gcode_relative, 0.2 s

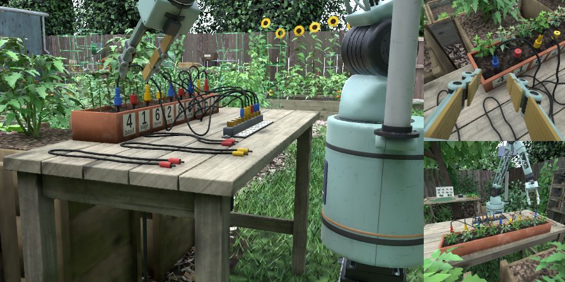R 628 171 204, 62 -29 -72, -55 -82 -14, 57. Camera 20 1204 228, 35 -92 -18, -93 -36 1

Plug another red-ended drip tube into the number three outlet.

G91 G1 X-18.3 Y-12.9 Z-3.6 A5.3 B3.2 C5.9 S57.4
